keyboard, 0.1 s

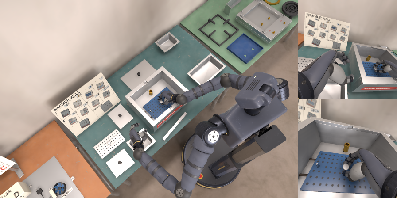R 10 1649 663, -38 91 -17, -44 -1 90, 15, tips 16 31 124, 24 61 126, 7 61 125, -10 43 56, -22 41 51. L -123 1525 434, 43 64 64, 83 0 -56, 44, tips 15 -17 124, 23 -76 125, 6 -77 125, -10 -41 66, -21 -39 60. Base. Camera 1737, -5 92 38, 100 5 0

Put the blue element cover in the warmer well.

R> f1 x14 thumb -2 -16 7 index 1 10 4 middle 1 8 3
